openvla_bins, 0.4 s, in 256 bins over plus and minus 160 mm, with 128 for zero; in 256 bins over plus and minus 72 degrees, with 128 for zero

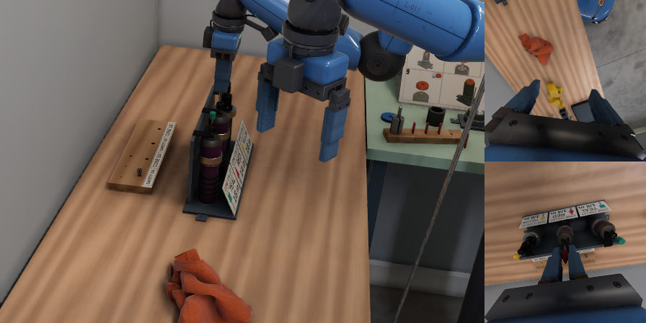R -42 -162 1595, -12 85 51, -13 49 -86, 17. L 72 -35 1010, -8 86 50, 75 38 -54, 94. Base. Camera 881, 8 -86 -50

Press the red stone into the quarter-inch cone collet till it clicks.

126 134 132 127 129 125 0 128 128 128 128 128 128 255 128 128 128
